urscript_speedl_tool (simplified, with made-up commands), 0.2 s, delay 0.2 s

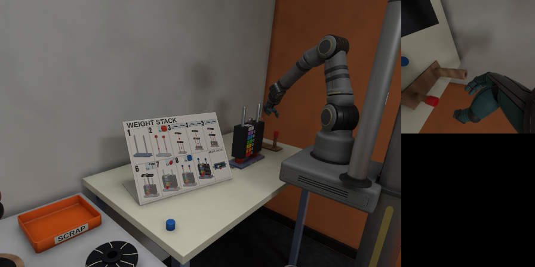R 411 304 1393, 54 77 34, -52 -1 86, 44, tips 13 11 104, 18 68 105, 3 68 105. Base. Camera 515, 1 30 96, 100 -5 0

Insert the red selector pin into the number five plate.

speedl(in_tool([0.032, 0.015, 0.115, 0.04, -0.03, 0.02]), a=5)
rq_move(113)
set_thumb([0.000, 0.000, 0.000])
set_index([0.000, 0.000, 0.000])
set_middle([0.000, 0.000, 0.000])
set_base([0.000, 0.000, 0.00])
